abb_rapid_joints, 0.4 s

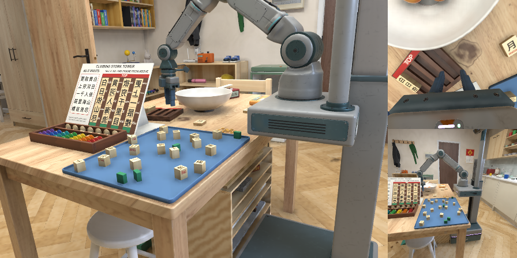R joints 7 47 9 91 -10 42 -57, 630 -12 76, 2 0 -100, -89 46 -2, 38. Torso joints 496. Base. Camera -159 1058 334, 51 -81 -28, -85 -52 -5
MoveAbsJ [7.3,46.7,8.8,91.0,-9.7,42.0,-57.0], vmax, fine, tool0;
g_MoveTo 37.9;
Set_torso [495.6];
Set_base [0.0,0.0,0.0];

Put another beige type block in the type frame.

MoveAbsJ [-4.3,36.6,0.9,112.0,-1.2,30.7,-26.1], vmax, fine, tool0;
